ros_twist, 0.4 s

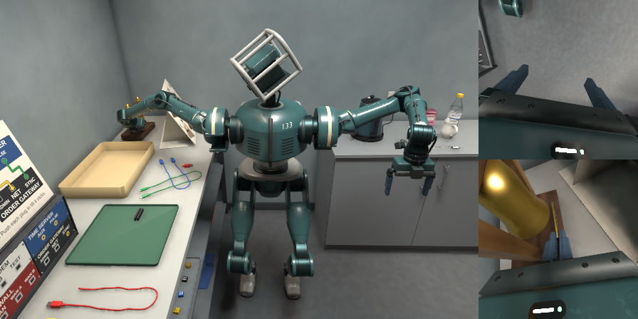R -384 -726 56, -77 6 -64, 8 100 0, 6. L 295 454 116, 0 0 -100, 0 100 0, 110. Base. Camera 1214 2 750, -87 -10 -49, -9 100 -4

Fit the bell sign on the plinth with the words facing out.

right_twist: {linear: {x: 0.009, y: -0.001, z: 0.008}, angular: {x: 0.00, y: 0.00, z: -0.02}}
right_gripper: {position: 0.017}
left_twist: {linear: {x: 0.000, y: 0.000, z: 0.000}, angular: {x: 0.00, y: 0.00, z: 0.00}}
left_gripper: {position: 0.110}
cmd_vel: {linear: {x: 0.000, y: 0.000}, angular: {z: 0.000}}
